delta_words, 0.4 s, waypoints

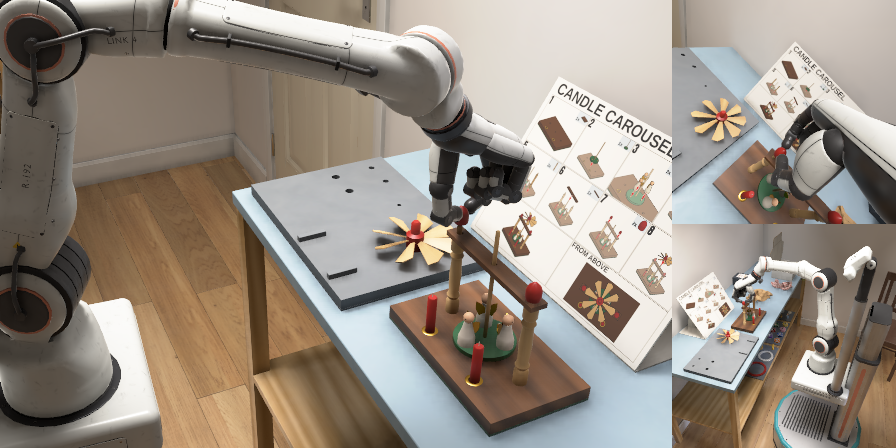R 183 602 983, 0 100 0, 76 0 64, 3, tips 25 48 155, 26 82 156, 9 63 91, -14 61 81, -31 59 73. Base. Camera 1609, 0 53 85, 100 0 0

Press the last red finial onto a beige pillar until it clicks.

R left 1 down 6 close 3t501504498i501497498m500500500r500501500l501500500 B500500500
